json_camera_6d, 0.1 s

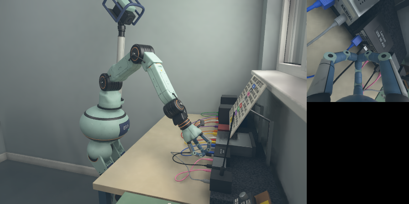R 236 236 947, 57 82 -4, 0 -5 -100, 1, tips 0 -9 133, 5 3 131, -8 6 134. Base. Camera 487, -3 -98 -21
{"arm": {"position": [0.236, 0.236, 0.947], "rotation": [0.822, -0.569, 0.027, -0.002, -0.051, -0.999], "gripper": 0.001, "thumb": [0.000, -0.009, 0.133], "index": [0.005, 0.003, 0.131], "middle": [-0.008, 0.006, 0.134]}, "base": [0.000, 0.000, 0.000]}

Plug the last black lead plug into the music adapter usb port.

{"arm": {"position": [0.238, 0.241, 0.944], "rotation": [0.822, -0.569, 0.027, -0.003, -0.051, -0.999], "gripper": 0.000, "thumb": [0.000, -0.003, 0.129], "index": [0.000, 0.000, 0.127], "middle": [-0.001, 0.000, 0.128]}, "base": [0.000, 0.000, 0.000]}
